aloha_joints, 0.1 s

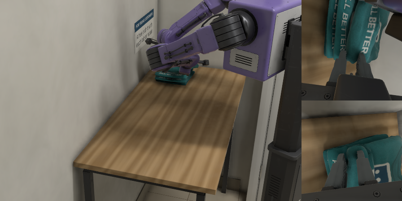R joints 94 -2 39 58 -78 -63 -122, 661 -109 86, 44 -32 -84, 38 -78 49, 22. L joints 61 12 83 83 -152 -42 149, 542 -139 86, 57 -55 -61, 27 -58 77, 22. Torso joints 845. Base. Camera -616 1322 842, 61 -65 -45, -72 -69 1
[1.070, 0.211, 1.441, 1.440, -2.658, -0.727, 2.598, 0.24, 1.636, -0.033, 0.683, 1.011, -1.360, -1.098, -2.128, 0.24, 0.845, 0.000, 0.000, 0.000]

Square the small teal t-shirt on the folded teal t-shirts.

[1.063, 0.255, 1.442, 1.492, -2.672, -0.737, 2.608, 0.24, 1.631, -0.047, 0.702, 1.016, -1.367, -1.124, -2.100, 0.24, 0.845, 0.000, 0.000, 0.000]
